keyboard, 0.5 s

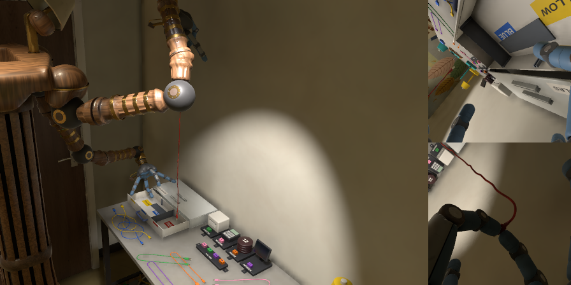R -99 236 1620, 31 78 55, 69 -58 43, 4, tips 0 -11 163, 116 0 177, 0 12 163, -116 0 177. L -288 1153 1964, 49 57 -65, -34 82 46, 129, tips 0 75 179, 146 0 158, 0 -74 179, -146 0 157. Base. Camera 1277, 2 38 92, 100 -6 0

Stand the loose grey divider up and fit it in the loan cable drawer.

R> x4 L> f32 w1 i2 j1 x40 thumb 0 -15 -1 index -2 0 1 middle 0 17 -1 ring 3 0 3
